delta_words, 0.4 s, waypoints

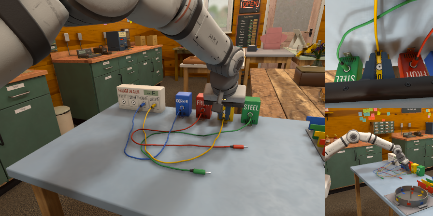R 189 265 582, 19 86 47, -93 1 36, 9. Camera 312, -2 37 93, 100 4 0

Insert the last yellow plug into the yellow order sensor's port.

R right 1 down 1 away 4 tipaway 0 close 9
